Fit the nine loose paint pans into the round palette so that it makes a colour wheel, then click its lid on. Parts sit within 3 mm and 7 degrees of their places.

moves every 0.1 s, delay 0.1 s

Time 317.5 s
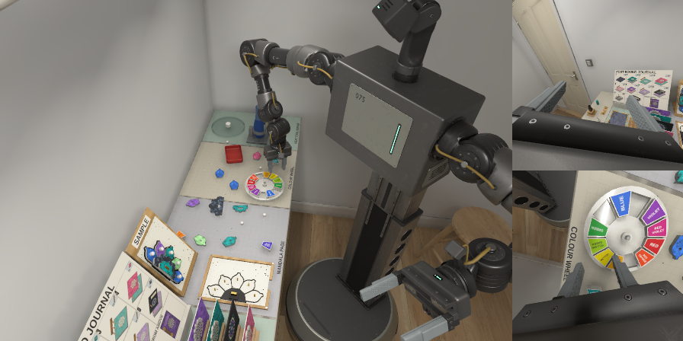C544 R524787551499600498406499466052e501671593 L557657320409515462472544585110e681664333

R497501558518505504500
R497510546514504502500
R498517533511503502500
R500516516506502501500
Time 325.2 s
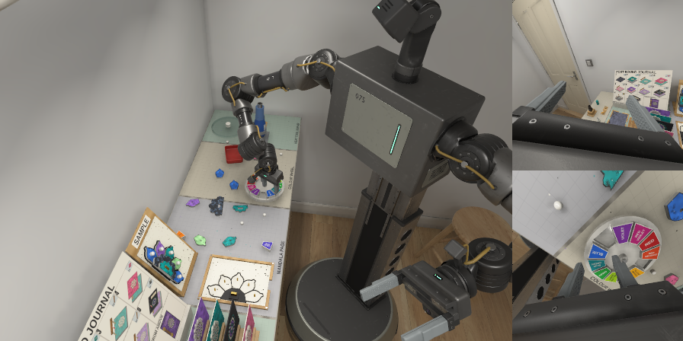C544 R516788520507599515420497559052e484695559 L557657320409515462472544585110e681664333

R461495452484491524500e502503500
R468498447487491517500
R478499440491491508500
R493500434495491499500
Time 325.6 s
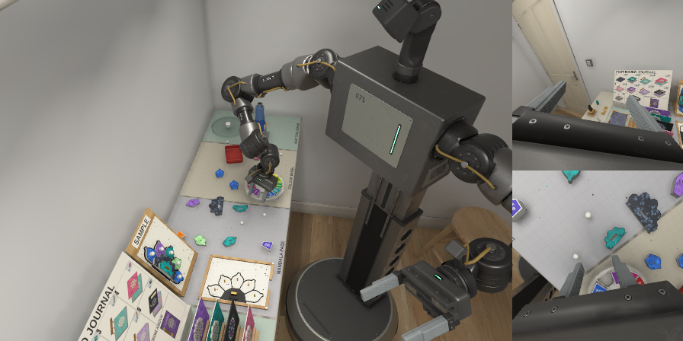C544 R500785499476597491415483551052e483697554 L557657320409515462472544585110e681664333

R508500433498491491500
R520501436501491488500
R528504440501492488500
R529510448501493491500
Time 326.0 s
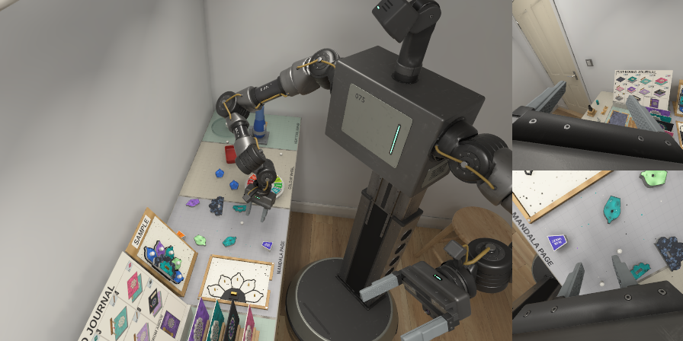C544 R504785472488598487408494540052e480703529 L557657320409515462472544585110e681664333

R523518459500495495500
R514520474499496499500
R507515488
R501507498
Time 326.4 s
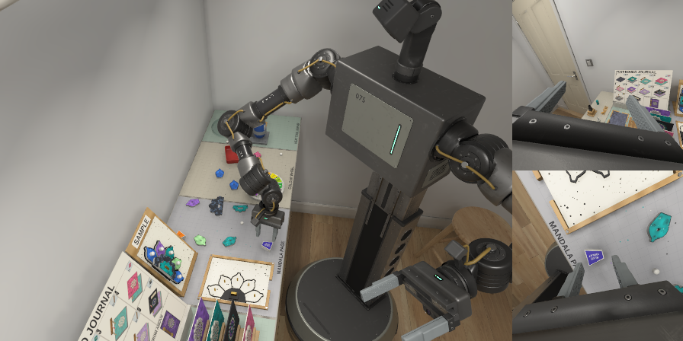C544 R513792457495599486406500533052e484709518 L557657320409515462472544585110e681664333

R500503501
hold
hold
hold
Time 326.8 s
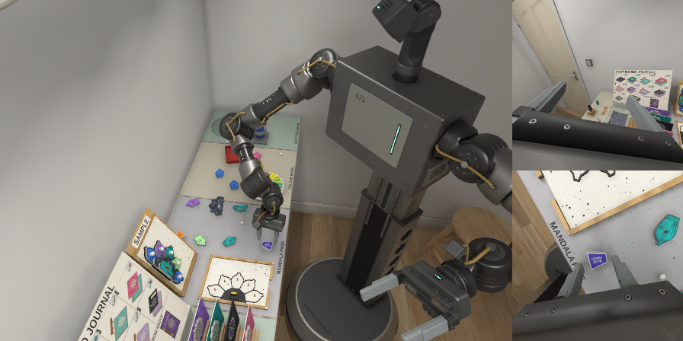C544 R513793457495599486406500533052e484709518 L557657320409515462472544585110e681664333

R500506500
R500512501
R500516501
R499515501
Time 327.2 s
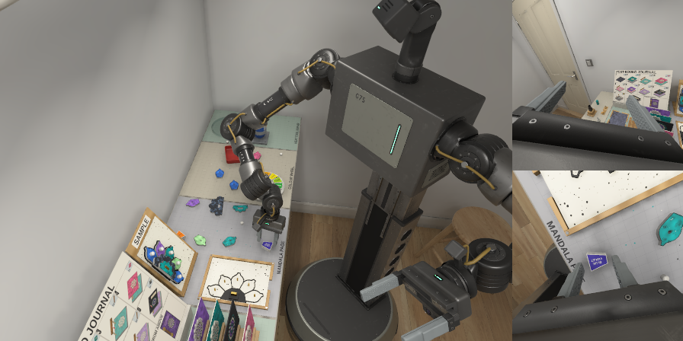C544 R513797457495599486406500533052e486711519 L557657320409515462472544585110e681664333

R500512500
R500508500
hold
R500501500
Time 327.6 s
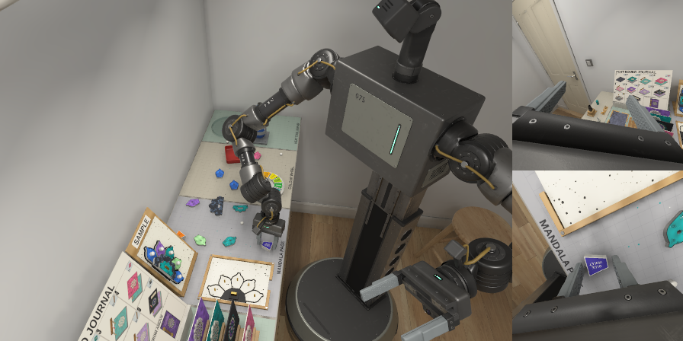C544 R513801457495599486406500533052e487712520 L557657320409515462472544585110e681664333

hold
hold
R500500501500501500476
hold
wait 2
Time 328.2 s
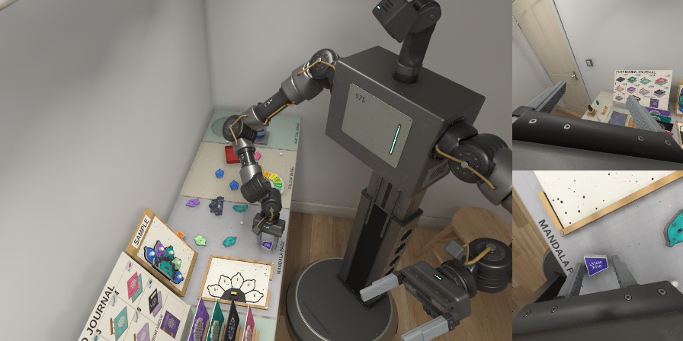C544 R513801457495599486406500534038e487713520 L557657320409515462472544585110e681664333

hold
hold
R499496500
R498488502
R492477508499505501500
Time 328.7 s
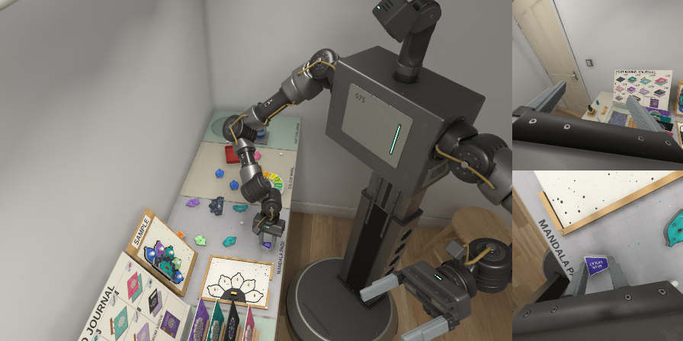C544 R513801458495599486406500534036e487713520 L557657320409515462472544585110e681664333

R483466519497513502500
R473463530496521503500
R466468537495527505500e488476541
R464479542495530506500e494479545
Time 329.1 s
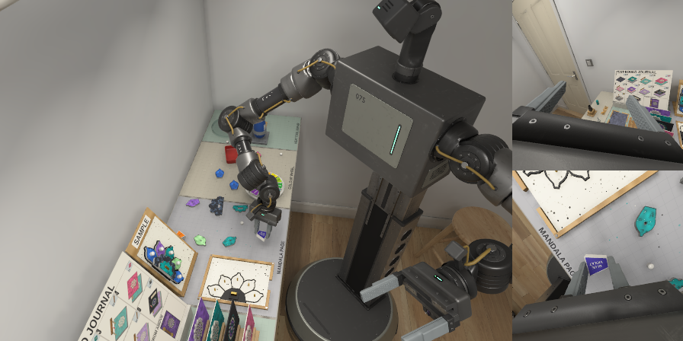C544 R507789464490598484413499548036e482706528 L557657320409515462472544585110e681664333

R466490547495532506500e502484550
R475497550496532504500e507487549
R486499555497533501500
R500500557497533497500
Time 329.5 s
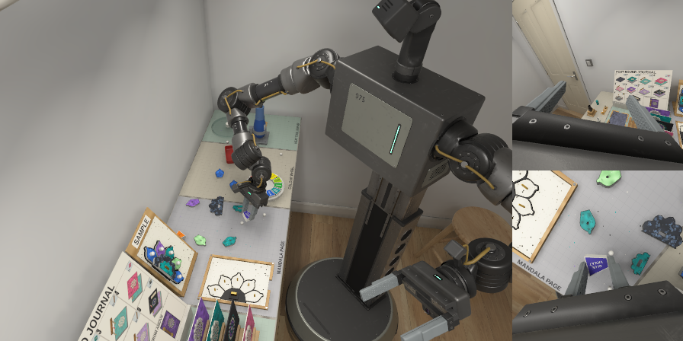C544 R492783485475596485446499584036e483698552 L557657320409515462472544585110e681664333

R515501556496532493500
R527504554494531491500
R534507551493529491500
R534514544494525492500
